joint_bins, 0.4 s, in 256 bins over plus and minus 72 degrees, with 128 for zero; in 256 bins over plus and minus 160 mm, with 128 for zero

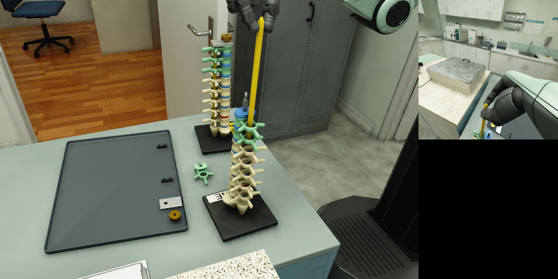R joints 4 35 104 26 -99 17, 718 95 501, -1 46 -89, 100 4 2, 0, tips 20 43 149, 22 69 150, 8 53 83, -13 49 74. Torso joints 839. Base. Camera 985 610 686, -26 -75 -60, -95 32 0

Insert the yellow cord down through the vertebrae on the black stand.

118 124 128 104 129 116 0 128 128 128 128 128 128 128 128 128 128 128 128 128 128 128 128
